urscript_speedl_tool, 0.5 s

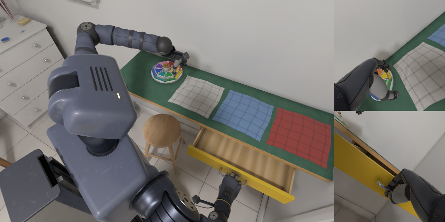R 244 886 266, 33 76 55, 38 -65 66, 0, tips 15 39 124, 18 52 124, 4 51 125, -12 55 121, -28 52 110. L 35 657 765, -1 100 -3, -56 -3 -83, 65, tips 15 -7 124, 23 -87 125, 7 -87 126, -10 -40 66, -22 -39 59. Base. Camera 1643, -4 80 60, 100 5 0

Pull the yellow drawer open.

speedl(in_tool([0.000, -0.019, -0.016, 0.00, 0.00, 0.00]), a=5) # right
rq_move(255) # right
set_thumb([-0.002, -0.001, 0.000]) # right
set_index([0.000, 0.000, 0.000]) # right
set_middle([-0.001, 0.003, 0.001]) # right
set_ring([-0.001, 0.002, 0.001]) # right
set_little([-0.002, -0.002, -0.001]) # right
speedl(in_tool([0.000, 0.000, 0.000, 0.00, 0.00, 0.00]), a=5) # left
rq_move(83) # left
set_thumb([0.000, 0.000, 0.000]) # left
set_index([0.000, 0.000, 0.000]) # left
set_middle([0.000, 0.000, 0.000]) # left
set_ring([0.000, 0.000, 0.000]) # left
set_little([0.000, 0.000, 0.000]) # left
set_base([0.000, 0.000, 0.000])
